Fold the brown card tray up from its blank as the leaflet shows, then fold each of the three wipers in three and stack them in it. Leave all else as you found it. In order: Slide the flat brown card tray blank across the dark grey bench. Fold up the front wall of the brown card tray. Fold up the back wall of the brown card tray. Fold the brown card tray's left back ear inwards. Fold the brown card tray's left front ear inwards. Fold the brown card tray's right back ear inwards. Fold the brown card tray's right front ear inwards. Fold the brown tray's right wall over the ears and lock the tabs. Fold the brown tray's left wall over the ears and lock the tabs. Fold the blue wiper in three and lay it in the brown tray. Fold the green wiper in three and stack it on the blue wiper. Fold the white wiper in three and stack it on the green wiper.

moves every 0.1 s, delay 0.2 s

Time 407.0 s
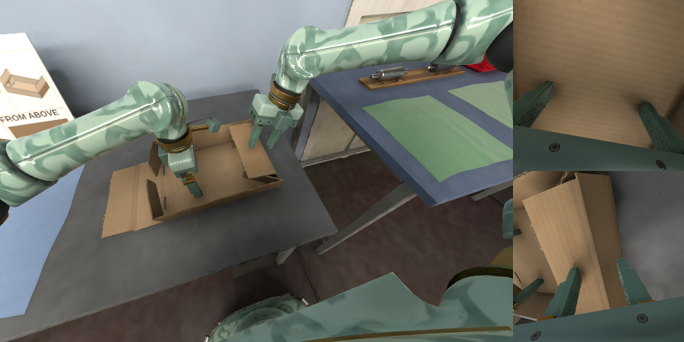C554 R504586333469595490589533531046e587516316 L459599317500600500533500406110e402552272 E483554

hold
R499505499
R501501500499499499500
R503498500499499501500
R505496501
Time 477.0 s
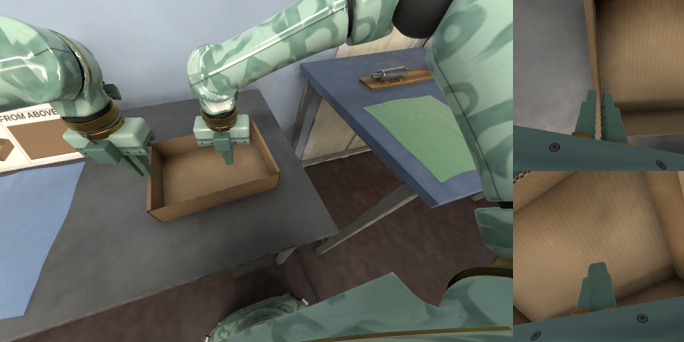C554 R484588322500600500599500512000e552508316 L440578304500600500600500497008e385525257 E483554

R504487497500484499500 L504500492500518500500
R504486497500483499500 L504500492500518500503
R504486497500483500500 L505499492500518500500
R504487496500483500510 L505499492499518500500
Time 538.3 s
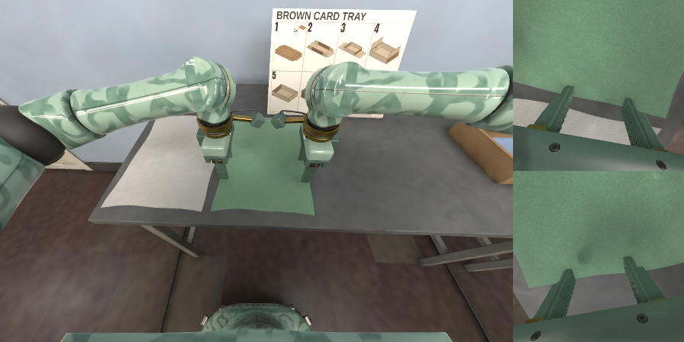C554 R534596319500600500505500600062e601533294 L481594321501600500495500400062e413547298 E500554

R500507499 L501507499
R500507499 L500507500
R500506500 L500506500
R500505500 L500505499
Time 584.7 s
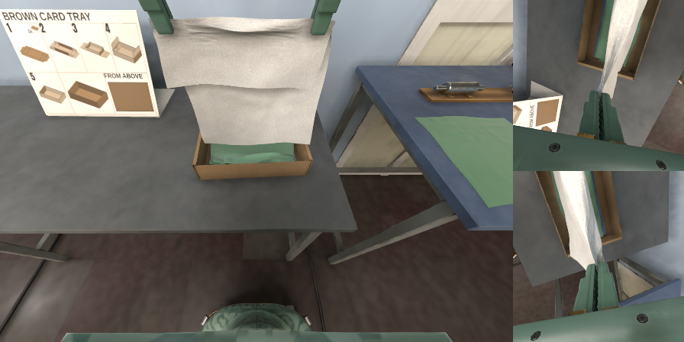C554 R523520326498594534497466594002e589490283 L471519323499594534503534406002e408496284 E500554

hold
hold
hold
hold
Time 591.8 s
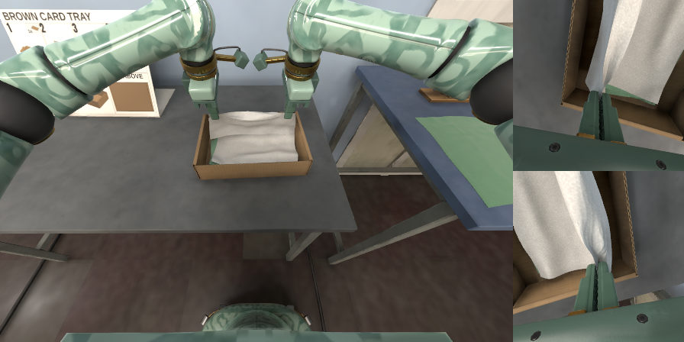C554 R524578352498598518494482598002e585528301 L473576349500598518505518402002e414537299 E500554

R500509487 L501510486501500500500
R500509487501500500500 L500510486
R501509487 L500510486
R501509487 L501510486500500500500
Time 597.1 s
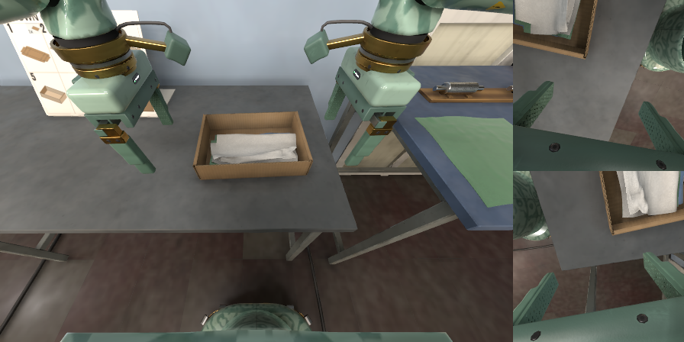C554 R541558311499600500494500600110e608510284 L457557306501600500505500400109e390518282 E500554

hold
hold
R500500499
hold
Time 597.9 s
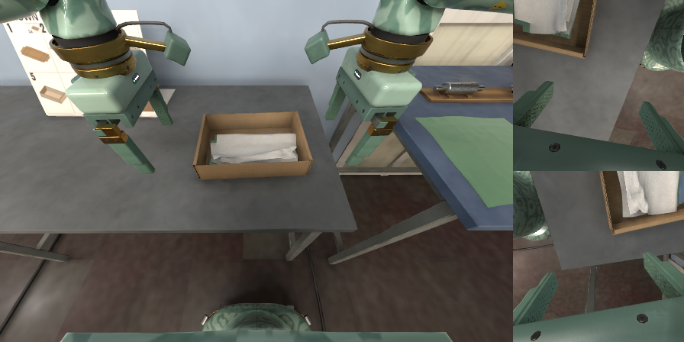C554 R541558311499600500494500600110e608510284 L457557306500600500505500400109e390518282 E500554

hold
hold
hold
hold
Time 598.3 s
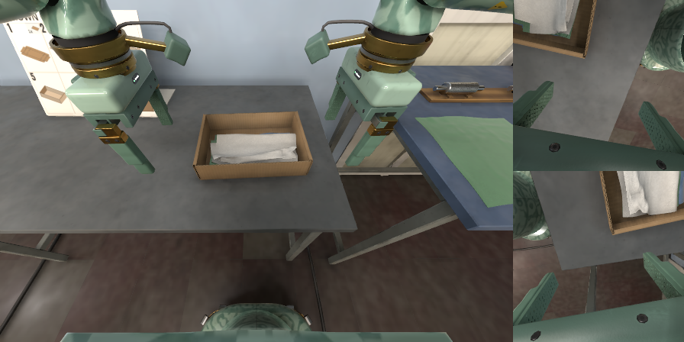C554 R541558311499600500494500600110e608510284 L457557306500600500505500400109e390518282 E500554

done
